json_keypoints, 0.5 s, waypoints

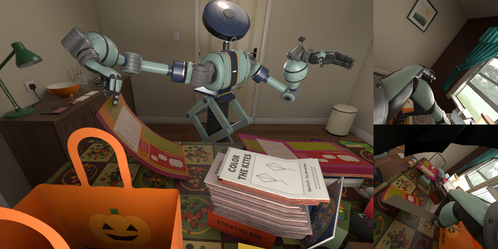R 163 -732 282, 20 -19 -96, 80 60 4, 0, tips 14 40 125, 16 53 126, 6 45 63, -10 43 55. L 557 131 342, 66 -70 -28, -74 -66 -10, 96, tips 15 12 123, 21 -106 124, 4 -106 125, -13 -107 122. Camera 764 -913 476, -69 57 -45, 65 76 -3
{"right": {"points": [139.9, -708.8, 397.1, 155.4, -737.6, 281.2, 171.3, -725.5, 282.0], "thumb": [14.5, 39.7, 125.5], "index": [16.3, 52.7, 126.0], "middle": [6.3, 44.7, 62.6], "ring": [-9.9, 43.5, 55.4]}, "left": {"points": [478.4, 214.6, 375.2, 514.2, 92.2, 336.3, 600.5, 168.9, 347.7], "thumb": [15.0, 11.9, 123.1], "index": [21.1, -105.6, 124.2], "middle": [4.0, -106.2, 125.3], "ring": [-12.6, -106.9, 121.5]}}

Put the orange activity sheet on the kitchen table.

{"right": {"points": [215.0, -621.1, 364.5, 195.0, -690.6, 268.2, 209.9, -679.8, 259.5], "thumb": [15.7, 54.6, 120.7], "index": [18.7, 38.3, 121.2], "middle": [6.3, 44.7, 62.5], "ring": [-9.9, 43.6, 55.4]}, "left": {"points": [478.6, 215.1, 374.8, 514.5, 92.7, 336.1, 600.8, 169.4, 347.4]}}
